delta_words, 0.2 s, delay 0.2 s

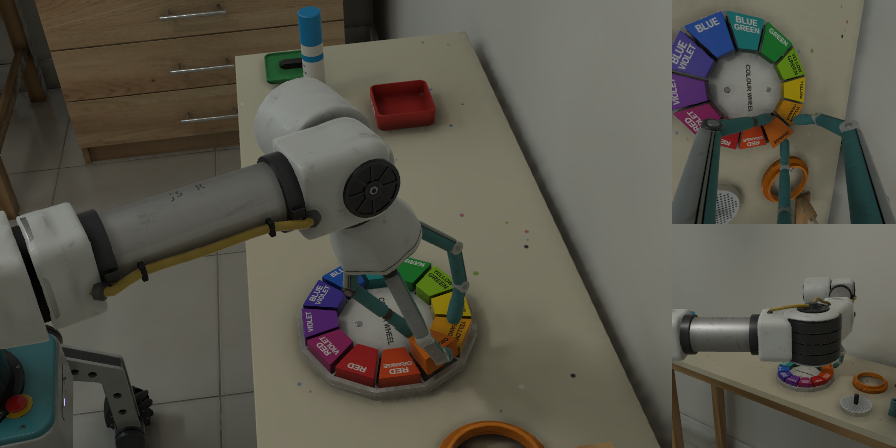R 64 685 614, 37 93 8, 87 -32 -39, 39, tips 0 -28 199, 20 12 198, -22 14 199. Camera 1513, -4 65 76, 100 6 0

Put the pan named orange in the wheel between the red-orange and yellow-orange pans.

R right 1 down 5 near 1 cw 2 close 15t500504499i500500500m503496499
